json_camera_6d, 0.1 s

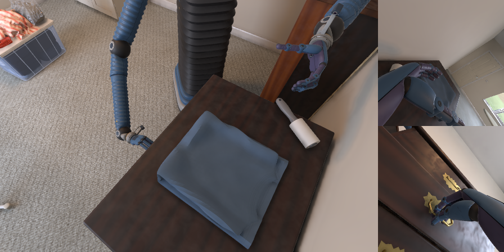R -172 138 1045, 76 65 5, 31 -29 -90, 0, tips 14 33 145, 25 45 142, 6 44 141, -10 47 139. L 304 -186 595, -95 26 -16, -29 -92 28, 116, tips 15 27 139, 23 -111 142, 6 -111 142, -11 -111 137. Camera 1007, 1 -52 -85
{"right": {"position": [-0.172, 0.138, 1.045], "rotation": [0.571, -0.701, 0.428, 0.315, -0.295, -0.902], "gripper": 0.000, "thumb": [0.014, 0.033, 0.145], "index": [0.025, 0.045, 0.142], "middle": [0.006, 0.044, 0.141], "ring": [-0.010, 0.047, 0.139]}, "left": {"position": [0.304, -0.186, 0.595], "rotation": [0.072, -0.308, -0.949, -0.293, -0.916, 0.275], "gripper": 0.116, "thumb": [0.015, 0.027, 0.139], "index": [0.023, -0.111, 0.142], "middle": [0.006, -0.111, 0.142], "ring": [-0.011, -0.111, 0.137]}}

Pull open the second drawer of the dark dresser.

{"right": {"position": [-0.220, 0.110, 1.058], "rotation": [0.570, -0.701, 0.429, 0.314, -0.297, -0.902], "gripper": 0.000, "thumb": [0.018, 0.068, 0.138], "index": [0.018, 0.027, 0.132], "middle": [0.005, 0.038, 0.137], "ring": [-0.010, 0.039, 0.134]}, "left": {"position": [0.304, -0.187, 0.595], "rotation": [0.072, -0.309, -0.948, -0.293, -0.915, 0.276], "gripper": 0.116, "thumb": [0.015, 0.027, 0.139], "index": [0.023, -0.111, 0.142], "middle": [0.006, -0.111, 0.142], "ring": [-0.011, -0.111, 0.137]}}
